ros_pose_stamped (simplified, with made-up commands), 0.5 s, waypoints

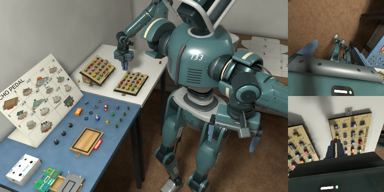R 25 -538 932, 0 -2 -100, -50 86 -1, 8. L 292 338 1207, 1 0 -100, 43 -90 0, 110. Base. Camera 799 542 1817, -49 -58 -65, -74 67 -4
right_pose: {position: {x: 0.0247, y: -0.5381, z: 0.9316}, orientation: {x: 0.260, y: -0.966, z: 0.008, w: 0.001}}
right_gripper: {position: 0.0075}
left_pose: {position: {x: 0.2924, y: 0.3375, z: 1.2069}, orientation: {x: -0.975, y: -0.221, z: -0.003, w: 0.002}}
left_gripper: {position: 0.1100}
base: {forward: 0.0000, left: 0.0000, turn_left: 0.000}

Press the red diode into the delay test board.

right_pose: {position: {x: -0.0078, y: -0.5273, z: 0.9087}, orientation: {x: 0.263, y: -0.965, z: 0.010, w: 0.003}}
right_gripper: {position: 0.0000}
left_pose: {position: {x: 0.2922, y: 0.3373, z: 1.2061}, orientation: {x: -0.975, y: -0.221, z: -0.002, w: 0.002}}
base: {forward: -0.0001, left: 0.0000, turn_left: 0.000}
